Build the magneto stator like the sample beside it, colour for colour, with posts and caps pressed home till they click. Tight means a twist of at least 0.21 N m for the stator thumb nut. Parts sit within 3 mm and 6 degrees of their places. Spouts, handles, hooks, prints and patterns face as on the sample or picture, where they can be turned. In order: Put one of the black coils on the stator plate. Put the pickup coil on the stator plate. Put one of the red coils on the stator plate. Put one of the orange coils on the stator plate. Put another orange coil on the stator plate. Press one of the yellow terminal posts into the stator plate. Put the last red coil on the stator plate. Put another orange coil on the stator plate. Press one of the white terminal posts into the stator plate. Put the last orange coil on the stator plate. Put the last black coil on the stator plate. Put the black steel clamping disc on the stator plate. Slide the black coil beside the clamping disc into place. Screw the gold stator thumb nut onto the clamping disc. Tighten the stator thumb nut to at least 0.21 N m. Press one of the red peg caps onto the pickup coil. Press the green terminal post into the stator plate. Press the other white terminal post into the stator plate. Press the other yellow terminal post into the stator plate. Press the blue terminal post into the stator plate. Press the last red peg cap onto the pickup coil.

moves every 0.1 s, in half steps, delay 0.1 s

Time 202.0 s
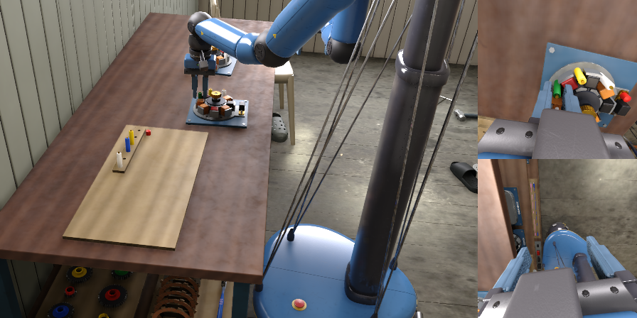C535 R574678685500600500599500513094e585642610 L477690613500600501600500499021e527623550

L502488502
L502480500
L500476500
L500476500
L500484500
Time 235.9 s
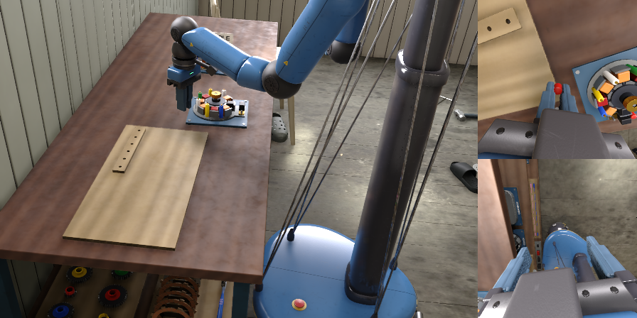C535 R574678685500600500599500513094e585642610 L474681580499600500567501574013e537636529

L617490559500580498500
L614498558500578500500
L604504553500572500500
L589506545500560498500
L561506532500542498500
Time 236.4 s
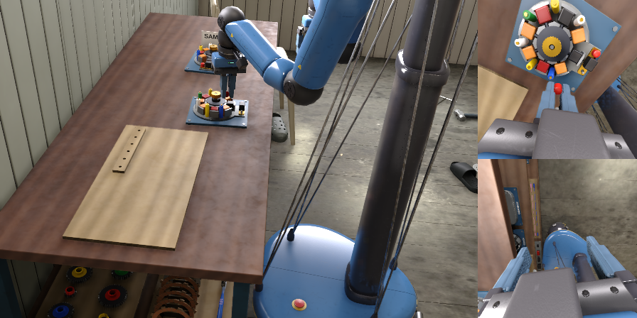C535 R574678685500600500599500513094e585642610 L504680595499600500599501513013e548638530

L535506520500526498500
L517504508502512498500
hold
L500500500500500500500
hold
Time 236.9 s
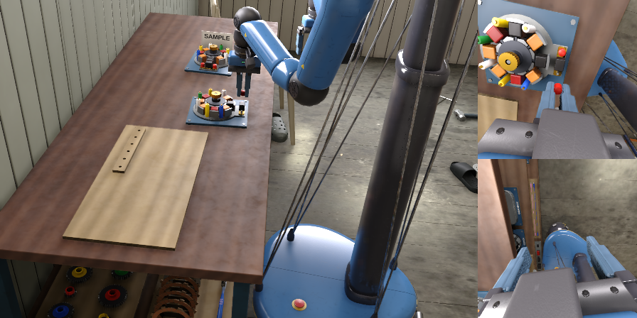C535 R574678685500600500599500513094e585642610 L511681599500600500600500496013e549638530

hold
L500512500
L500528500
L500544498
L500552498
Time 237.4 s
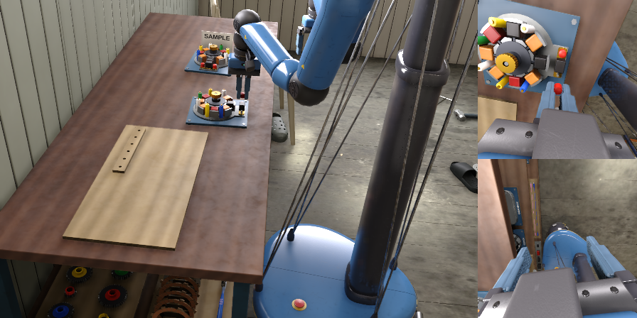C535 R574678685500600500599500513094e585642610 L511685599500600500600500496013e550639530

L500546500
L500532500
L500520500
L500514500
hold
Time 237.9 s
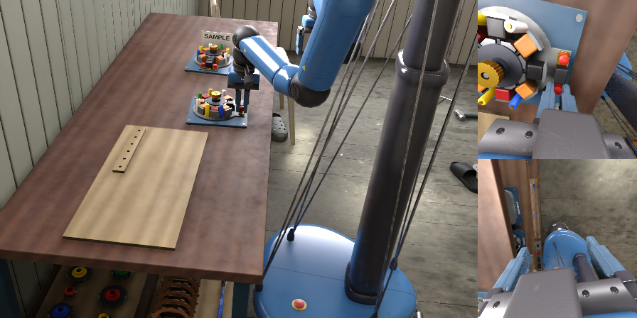C535 R574678685500600500599500513094e585642610 L511695599500600500600500496013e550639529

hold
hold
L500506500
L500514500
L500516500
L500520500
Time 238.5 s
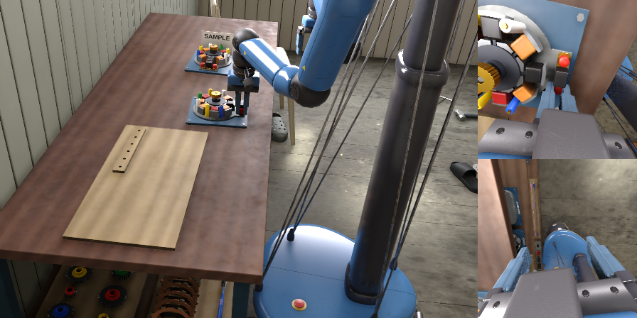C535 R574678685500600500599500513094e585642610 L511696599500600500600500496013e550639529

hold
hold
hold
L500514500
L500506500
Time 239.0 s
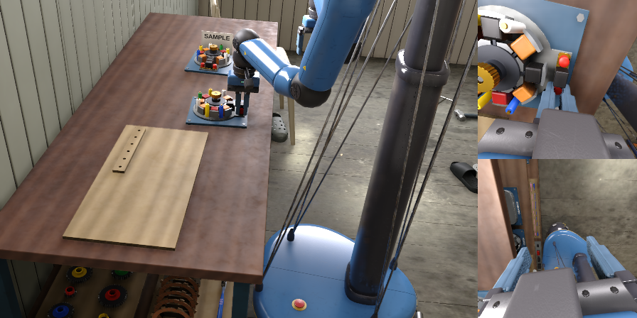C535 R574678685500600500599500513094e585642609 L511696599500600501600500496013e550639529

L500500500
L500494500
hold
hold
hold
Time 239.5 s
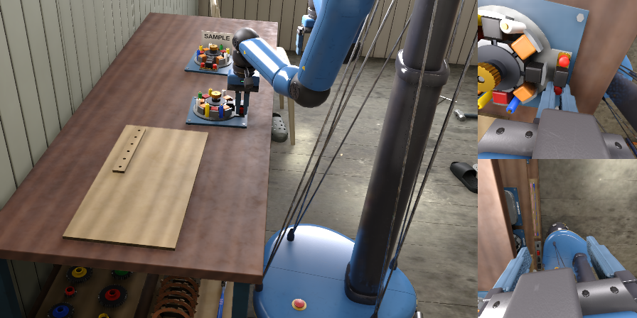C535 R574678685500600500599500513094e585642610 L511696599500600500600500496013e550639529

L500498500
hold
hold
L500502500
L500506500500500500510
L500504500500500500508
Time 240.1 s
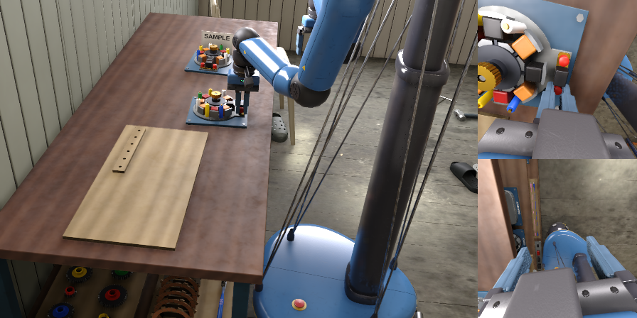C535 R574678685500600500599500513094e585642610 L511696599500600500600500496013e550639529

hold
hold
hold
L500492500
L500482500
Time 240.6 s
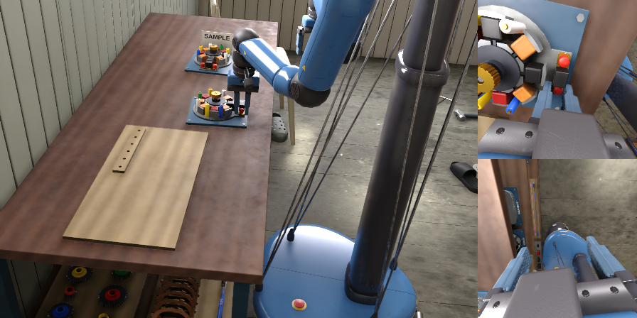C535 R574678685500600500599500513094e585642610 L511696599500600500600500496021e550639529

L500478500
L500480500
hold
hold
L500500500500500500479
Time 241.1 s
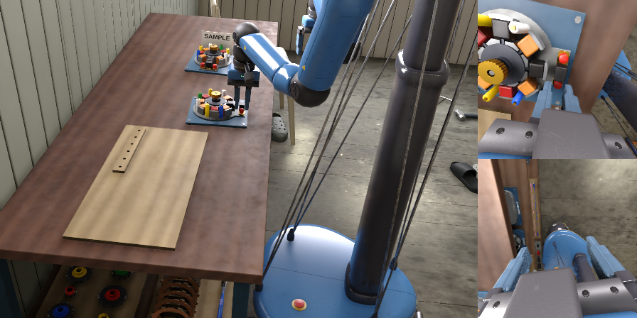C535 R574678685500600500599500513094e585642610 L511692599500600500600500496021e550639529

hold
hold
hold
hold
L500502500
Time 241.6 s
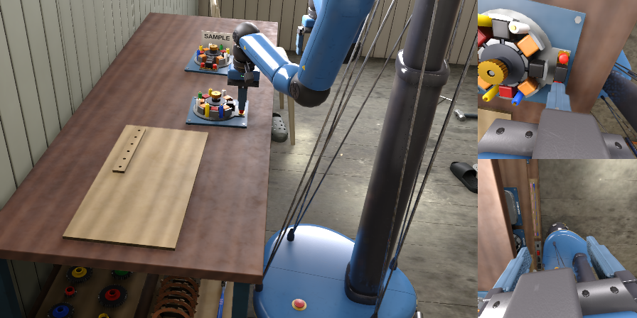C535 R574678685500600500599500513094e585642610 L511692599500600500600500496000e550639529

L500506500
L500508500
L500508500
hold
hold
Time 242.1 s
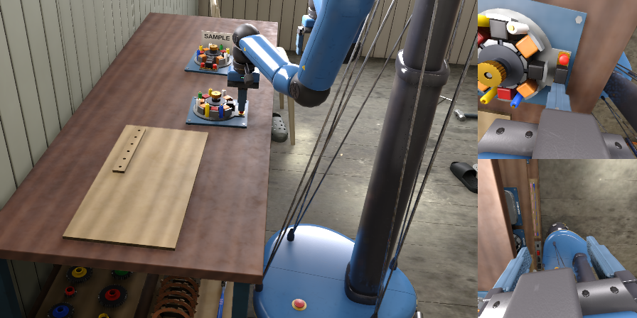C535 R574678685500600500599500513094e585642610 L511693599500600500600500496000e550639529

L502510500
L502518500
L502524500
L500530498
hold
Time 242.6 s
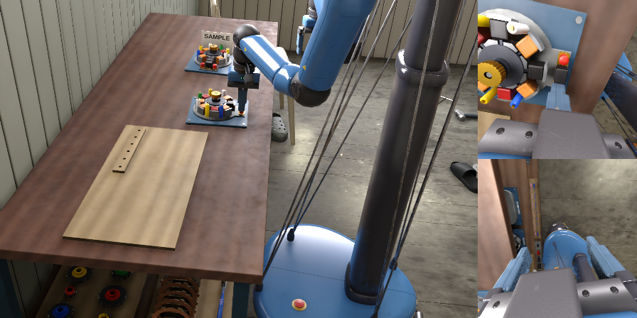C535 R575678685500600500599500513094e585642609 L511693599499600501600501496000e550638529

hold
hold
L502520498
L502512500
L502504500
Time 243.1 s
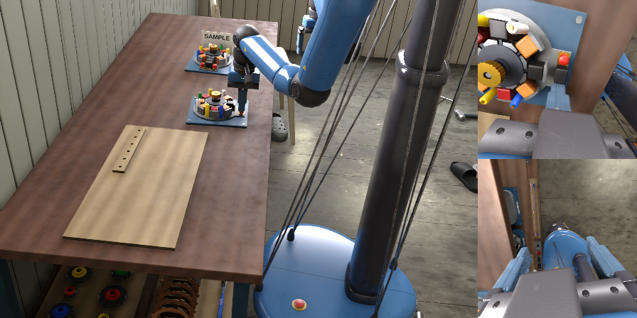C535 R574678685500600500599500513094e585642610 L511693599500600500600500496000e550639529

L500496500
L500484500
L502468500
L502444500
L501422506500500500540
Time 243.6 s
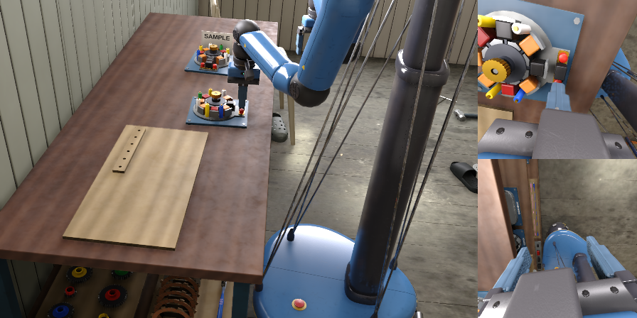C535 R574678685500600500599500513094e585642610 L511686599500600500600500496000e550639530

L498412534500500500540
L500416564500500500540
L500432579500500500540
L500450575500500500540
L501466554500500500538
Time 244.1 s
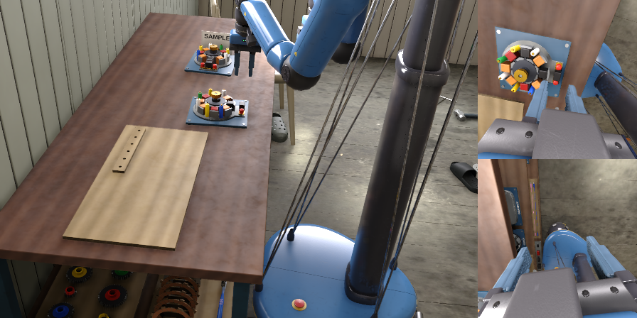C535 R574678685500600500599500513094e585642610 L511666615500600500600500496046e544632545

L502480532
L502490514
hold
hold
hold
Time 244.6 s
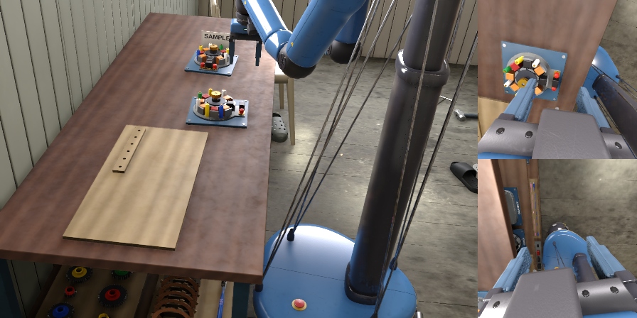C535 R574678685500600500599500513094e585642610 L511663619500600501600500496070e543629549

hold
hold
hold
hold
hold
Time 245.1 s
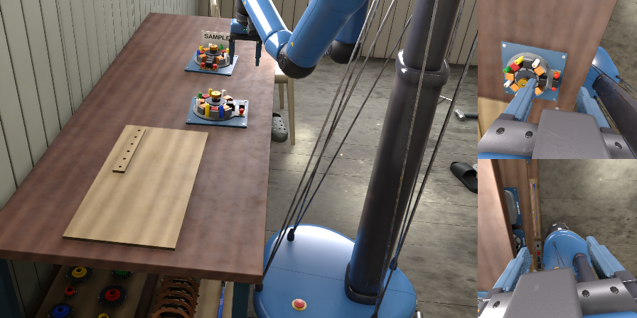C535 R574678685500600500599500513094e585642610 L511663619500600501600500496070e543629549

hold
hold
hold
hold
hold
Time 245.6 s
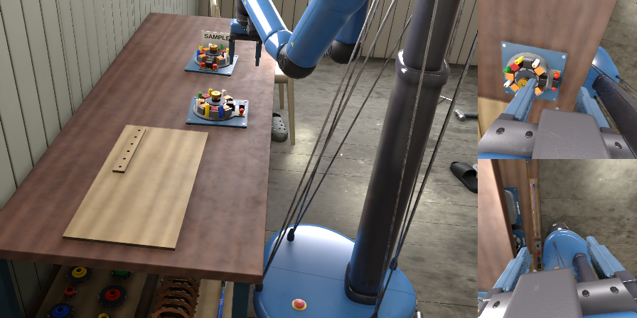C535 R574678685500600500599500513094e585642610 L511663619500600501600500496070e543629549

done
